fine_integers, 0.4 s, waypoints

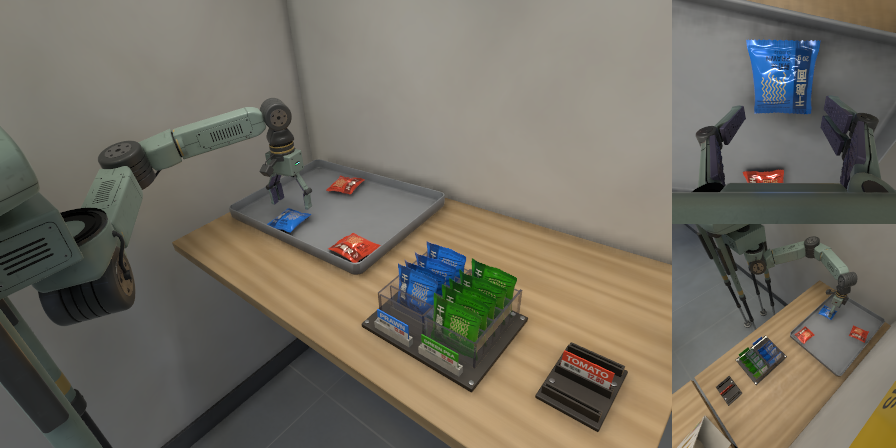R 767 167 877, -1 0 -100, -20 98 0, 96. Base. Camera 156 -702 1438, 56 64 -53, 70 -71 -12
76716,16735,87707,3079,-31193,0,9577,0,0,0

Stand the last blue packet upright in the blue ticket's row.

76694,16539,85278,3113,-31182,97,9576,3,0,1
